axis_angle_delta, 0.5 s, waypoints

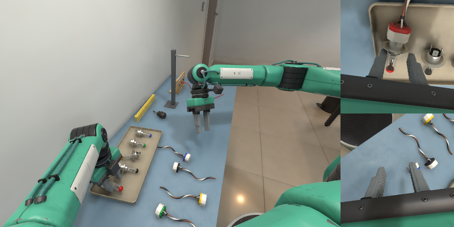R 465 225 926, -54 13 -83, -25 92 30, 42. L 440 583 836, -7 -8 -99, 71 -71 0, 36. Camera 102 514 1353, 73 -30 -62, -39 -92 -1

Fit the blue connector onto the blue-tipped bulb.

right position: -1.4 3.0 -2.3; rotation: 0.06 -0.93 0.37 17.1
left position: 4.9 -3.6 4.8; rotation: 0.66 -0.50 0.56 6.0
